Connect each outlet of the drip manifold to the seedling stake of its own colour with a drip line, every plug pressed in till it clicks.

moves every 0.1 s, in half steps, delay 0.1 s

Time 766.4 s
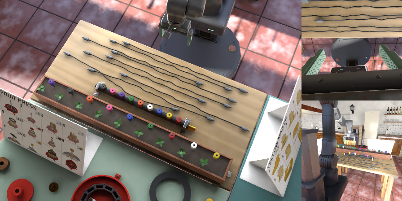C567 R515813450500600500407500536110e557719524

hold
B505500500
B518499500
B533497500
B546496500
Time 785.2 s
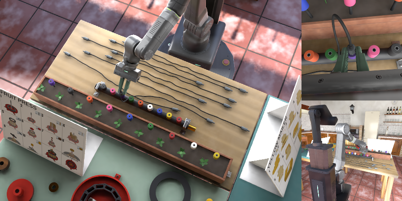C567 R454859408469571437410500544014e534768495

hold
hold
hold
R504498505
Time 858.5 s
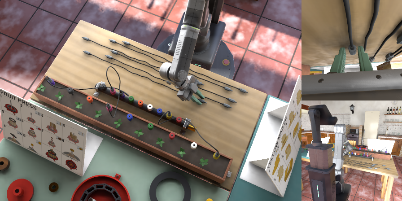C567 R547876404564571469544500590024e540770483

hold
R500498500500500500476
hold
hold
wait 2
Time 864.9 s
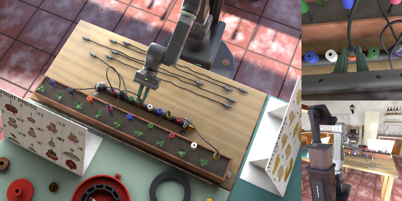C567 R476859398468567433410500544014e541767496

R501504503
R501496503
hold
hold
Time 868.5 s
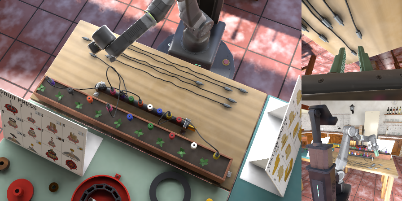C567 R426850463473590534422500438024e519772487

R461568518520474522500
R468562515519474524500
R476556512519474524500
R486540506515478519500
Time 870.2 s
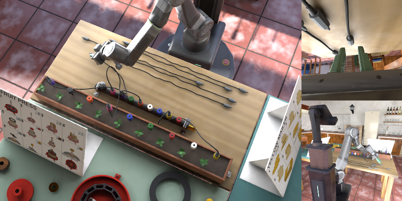C567 R416870467441571540444500417024e513776483

R494530508500496500500
R498522504
R501514503
hold
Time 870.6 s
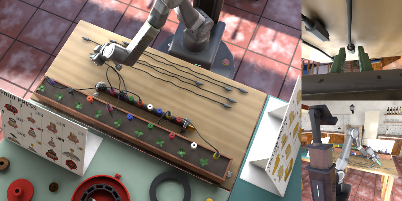C567 R415875468441571539445500416024e511777482

R502500501
R502498501500500500476
hold
R502500501
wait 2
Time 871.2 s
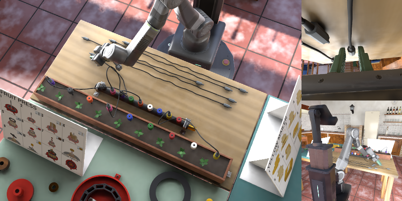C567 R415876469441571539445500416021e510777482

hold
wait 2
R502482501491504495500
R502464501482508491500
R503438499475512487500
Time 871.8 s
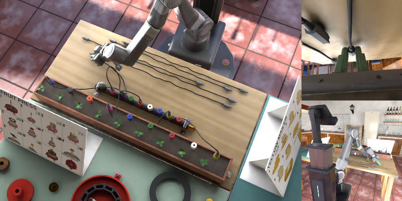C567 R415875469442572538444499417014e511777483

R502420496472516484500
R503410490471516483500
R504410484469516482500
R505412478469516482500
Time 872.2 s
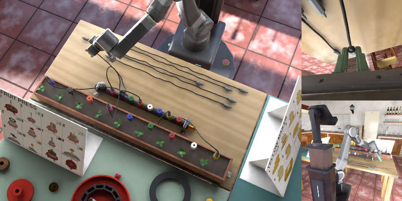C567 R415857467456586525434489425014e518772490

R503416472469516482500
R505420460471514483500
R504426448471514483500
R505438437469516482500
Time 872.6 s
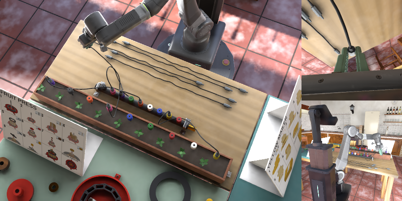C567 R416839460471595509424483437014e516773490

R505450429469516482500
R507462420469516482500
R508472414469516482500
R509478412469516482500
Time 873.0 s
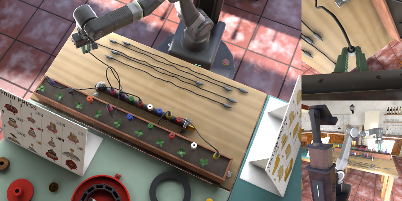C567 R417829443484598489415481451014e510776486

R507484412469516482500
R507490412468516483500
R507494412468516483500
R508496410468514483500
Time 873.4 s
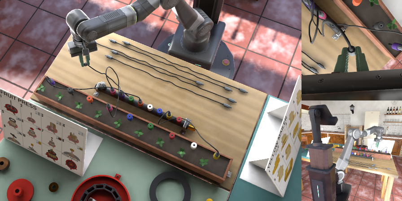C567 R418827426494596471408483464014e506779482

R508500410469514482500
R509508412469516482500
R507516418468516483500
R506534440468516483500
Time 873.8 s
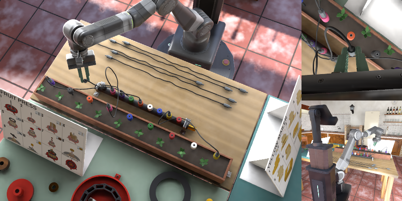C567 R419827407502587451403489478014e502782478

R505546464470516484500
R505540487475514487500
R503526499480510490500
R503512504489506494500
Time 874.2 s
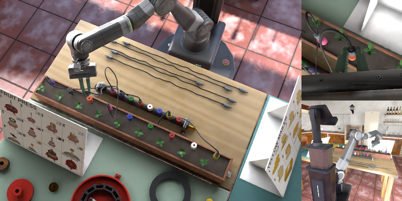C567 R420836397505574433400498490014e501782479

hold
R502498501500500500500
hold
R502500501
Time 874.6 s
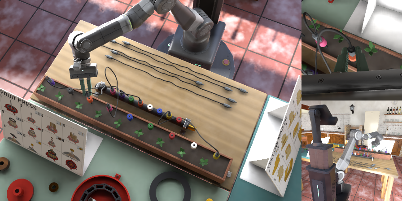C567 R420837397505571429400500493014e501782480

R504504500497500501500
R504510500496500500500
R504516502
R502518501
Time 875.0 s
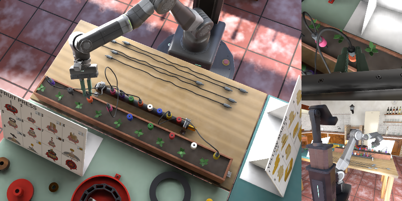C567 R420839397505569428400500493014e501782480

R502518501
R504524502
R502532501
R502536501
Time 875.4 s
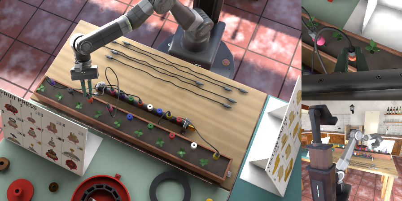C567 R420842397505569427400500493014e500782480

R502536501
hold
R502522501
R502512501
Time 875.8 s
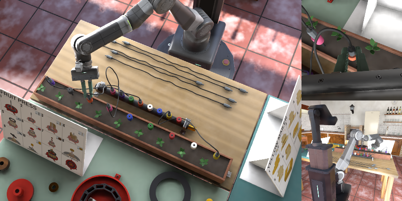C567 R420843397505567426400499493014e500783480

R502504501
R504496502
R504494502
hold
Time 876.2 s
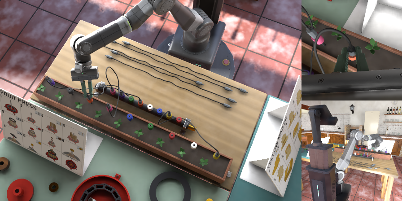C567 R420843397505569428400500493014e500783480

hold
R504494502500500500510
hold
hold
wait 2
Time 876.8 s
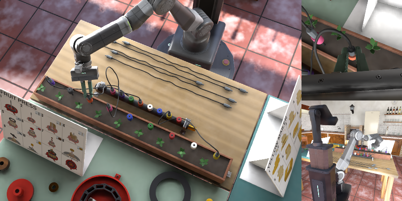C567 R420843397505569428400500493024e500782480

hold
R500494504
R500486513
R501472528504496505500
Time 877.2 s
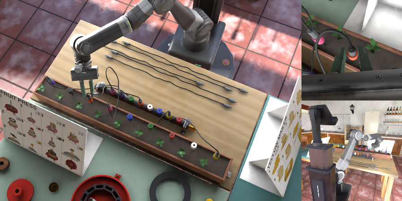C567 R420842398505569428400500493024e500782480

R502458539513492509500
R506448546520488513500
R510450550525486517500
R514458555527484518500
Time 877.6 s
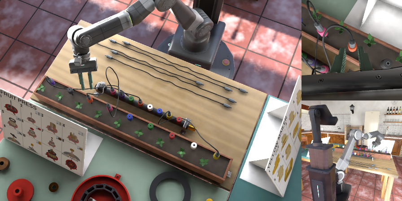C567 R420835405505575435401495487024e502780482

R521468560527484518500
R525478565527484518500
R528486568528482519500
R526492567528484519500
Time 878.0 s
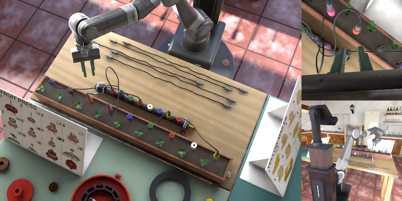C567 R424828418500587451405485474024e509777485

R526498567528484519500
R526502567528484519500
R528504568529484517500
R527508566529484517500
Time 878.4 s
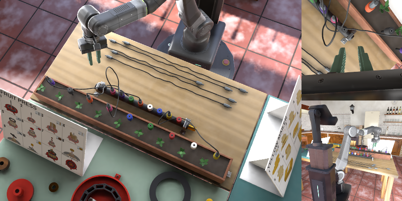C567 R429827433492595469411479459024e518772490

R527514566528484519500
R526522563527484518500
R524526562527484518500
R521536556528484519500
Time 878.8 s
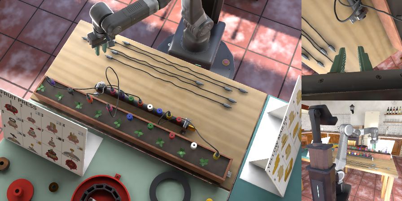C567 R434830447481597488420477444024e527769496

R519544550528484519500
R517552540528484519500
R514558534528484519500
R511564526527484518500
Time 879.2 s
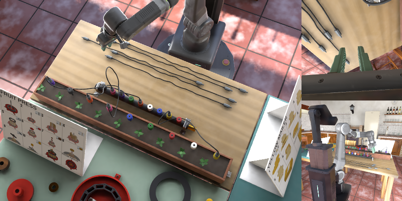C567 R438840458468595505431480430024e535767500

R507566522527484518500
R504568518528484519500
R500568513528484519500
R497564510527484518500
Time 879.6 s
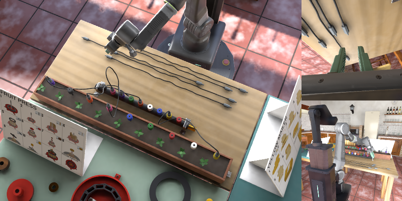C567 R439856463452585520444488418024e534767497

R495558506527484518500
R495546504525486517500
R496530503520488513500
R497514501512492508500
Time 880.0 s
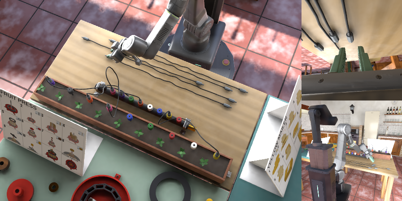C567 R438867464440575529454497411024e530769492

R499504502
hold
R502498501500500500500
hold
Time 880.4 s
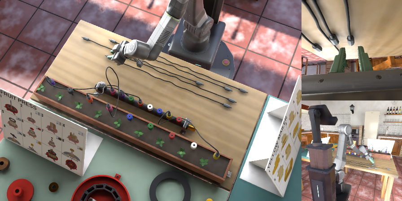C567 R437869464436571530457500410024e529769491

R496506503
R490522506
R489530508
R493526505
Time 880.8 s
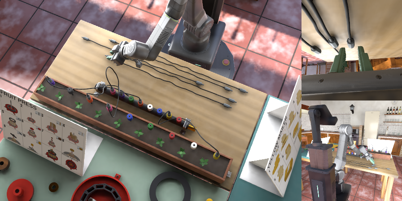C567 R436872465436571530457500410024e527770490

R498518504
R501510503
hold
R500500500
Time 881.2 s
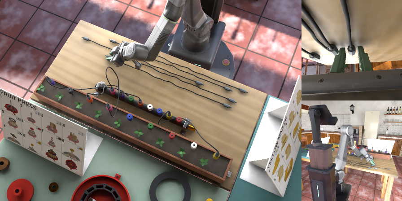C567 R435875466436571530457500410024e524771488

R500500500500500500476
hold
R502500501
hold
hold
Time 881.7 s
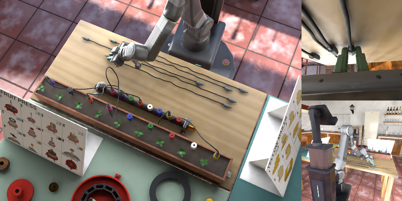C567 R435876465436571530457500410014e524771488

hold
R502480501492508498500
R502458501483514494500
R504428497477518493500
R507406495473520491500
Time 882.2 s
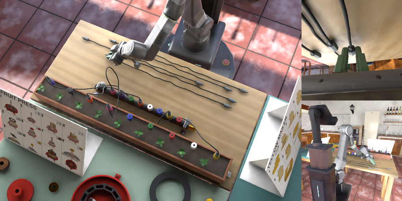C567 R435871465439574529452495412014e527770490

R512394490470522489500
R515394483470524489500
R522398475470524489500
R528404467470522489500
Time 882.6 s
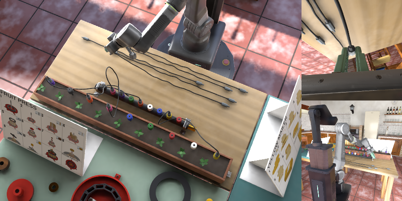C567 R437850463449584521438482424014e536767499

R536410456471522492500
R542418445471524492500
R551434436470524489500
R556446430470522489500
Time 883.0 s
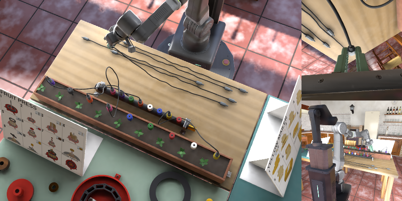C567 R445831454458590509425471441014e541766504

R560458423470522489500
R564468420470522489500
R566478417470522489500
R566486415467522490500
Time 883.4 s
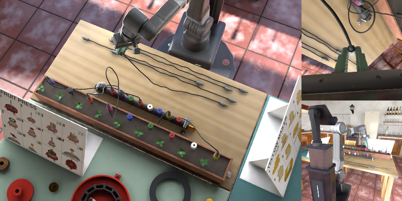C567 R458821438466594495414467461014e544766505

R566494415467522490500
R566500415470524489500
R566508415470524489500
R566514415467522490500
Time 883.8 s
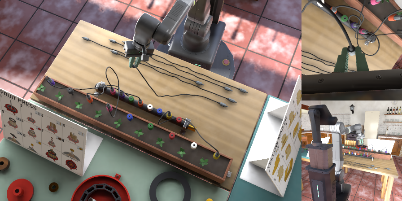C567 R472819420471593479407468485014e545766505

R565522419467522490500
R562532419470522489500
R560548423470522489500
R555560429469522491500
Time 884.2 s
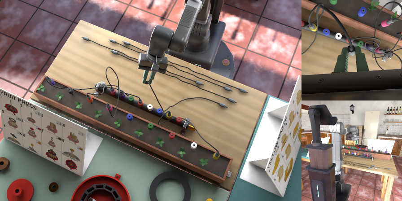C567 R486823402474589463404475507014e546766504

R545576444467522490500
R533590458467522490500
R520592474469524491500
R509582487469522491500
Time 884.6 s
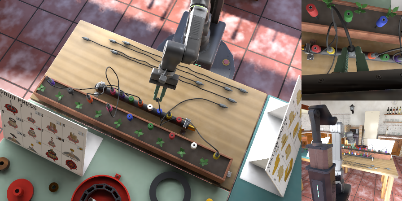C567 R496839389473581447405486528014e547766501

R505560496475518492500
R502538501480512494500
R502518501488506496500
R501506503
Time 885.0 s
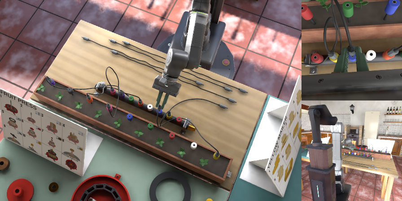C567 R497852387469572437410499543014e546766498

hold
hold
hold
hold
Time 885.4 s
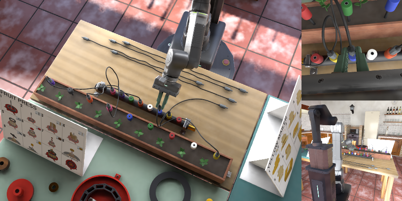C567 R497853387469571436410500543014e546766498

hold
R499500502
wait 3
R498506499496500503500
R498514499
R500518500497500501500
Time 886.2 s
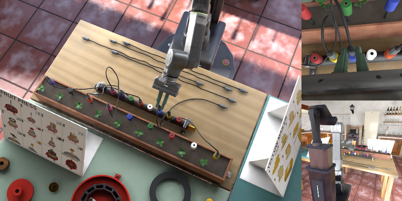C567 R497853387469570436410500543014e546766498

R502518501
R501520503
R499524502
R497532501
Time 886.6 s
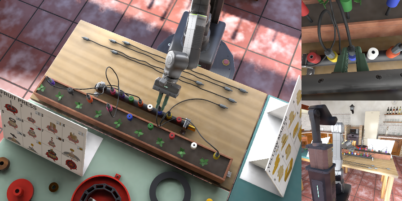C567 R497857387469569434410500543014e545767496

R499534502
R500536500
R499528502
R497522501
